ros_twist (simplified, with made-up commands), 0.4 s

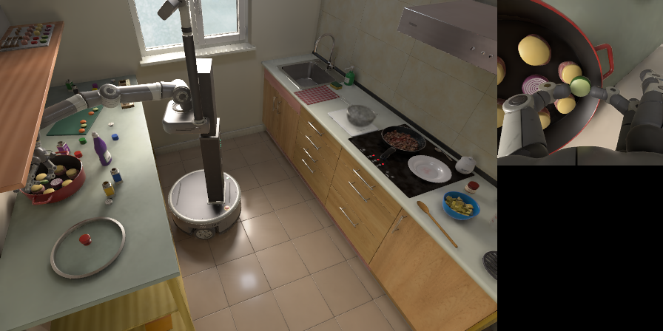R 667 585 99, -3 45 -89, 23 87 43, 31, tips 0 -28 158, 30 109 168, 0 26 160, -30 109 168. Base. Camera -294 1589 1122, -3 -73 -68, -100 4 0

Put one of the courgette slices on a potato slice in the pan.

twist: {linear: {x: -0.002, y: 0.009, z: -0.087}, angular: {x: -0.01, y: -0.03, z: 0.00}}
gripper: {position: 0.016}
thumb: {thumb_x: 0.000, thumb_y: 0.000, thumb_z: 0.000}
index: {index_x: 0.000, index_y: 0.000, index_z: 0.000}
middle: {middle_x: 0.000, middle_y: 0.000, middle_z: 0.000}
ring: {ring_x: 0.000, ring_y: 0.000, ring_z: 0.000}
cmd_vel: {linear: {x: 0.000, y: 0.000}, angular: {z: 0.000}}
